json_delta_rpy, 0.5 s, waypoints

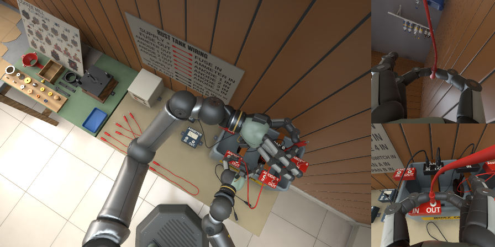R 601 130 1037, 87 24 -43, 26 -96 0, 5, tips 0 -14 128, 23 77 145, 0 9 129, -23 80 145. L 634 84 1419, 34 -94 6, 91 32 -27, 6, tips 0 14 128, 23 -77 145, 0 -10 132, -23 -85 142. Base. Camera 372 214 1969, 18 19 -96, 71 -71 -1

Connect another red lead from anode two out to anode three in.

{"right": {"position": {"x": 0.0, "y": 0.3, "z": -5.6}, "grip": 0.00, "thumb": {"thumb_x": 0.0, "thumb_y": 17.6, "thumb_z": -11.7}, "index": {"index_x": 0.0, "index_y": 0.1, "index_z": -0.1}, "middle": {"middle_x": 0.0, "middle_y": -27.8, "middle_z": -21.8}, "ring": {"ring_x": 0.0, "ring_y": 0.2, "ring_z": -0.1}}, "left": {"position": {"x": -0.1, "y": 0.1, "z": 0.1}, "grip": 0.00, "thumb": {"thumb_x": 0.0, "thumb_y": -5.9, "thumb_z": -3.9}, "index": {"index_x": 0.0, "index_y": -0.1, "index_z": -0.1}, "middle": {"middle_x": 0.0, "middle_y": 9.1, "middle_z": -5.1}}}
